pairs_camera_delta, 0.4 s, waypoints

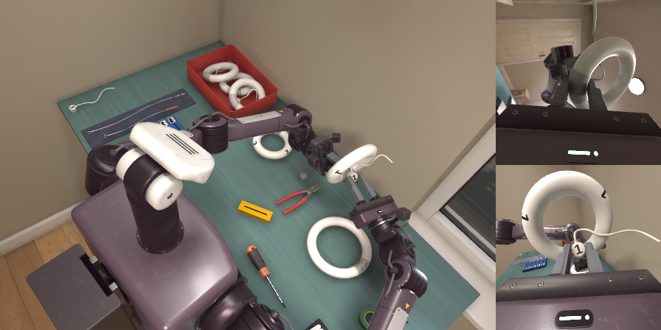R 283 39 1035, -37 -83 41, 91 -24 34, 24. L 264 20 1073, 47 49 -73, -21 -75 -63, 29. Base. Camera 1134, 8 -58 -81

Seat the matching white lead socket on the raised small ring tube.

R: position x=-6 y=-4 z=+13 rotation rx=-0.1 ry=-0.1 rz=+0.0 grip=-23 | L: position x=+0 y=+1 z=-1 rotation rx=+0.0 ry=+0.1 rz=+0.1 grip=-28
